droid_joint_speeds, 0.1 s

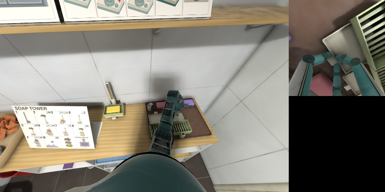R joints 11 34 75 -23 -79 -151, 576 -145 826, -10 -3 -99, -73 69 6, 17, tips 0 -23 152, 4 2 150, -20 11 152. Torso joints 640. Base. Head 10 49. Camera 107 13 1533, 65 11 -75, 17 -99 0

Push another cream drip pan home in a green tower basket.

[0.01, -0.01, 0.02, 0.01, -0.01, -0.02, 0.99, 0.000, 0.000, 0.000, 0.000, 0.000, 0.000, 0.000, 0.000, 0.000, 0.000, 0.000, 0.000, 0.00, 0.00, 0.00]
